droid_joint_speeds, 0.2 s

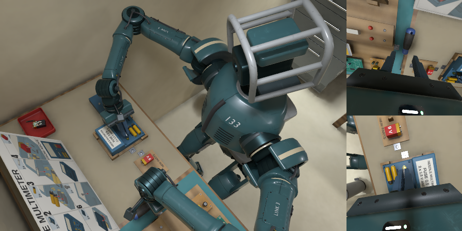R joints 100 55 -107 113 -68 66 -55, 397 -158 65, -11 39 -92, 96 27 -1, 5. L joints 122 35 -120 113 -69 71 80, 408 137 115, 0 0 -100, 22 -98 0, 45. Torso joints 356. Base. Camera 496 311 970, -29 -44 -85, -91 41 10

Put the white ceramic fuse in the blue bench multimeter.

[-0.02, 0.00, -0.01, 0.00, -0.02, -0.02, 0.00, 1.00, 0.00, 0.00, 0.00, 0.00, 0.00, 0.00, 0.00, 0.59, 0.000, 0.000, 0.000, 0.00]
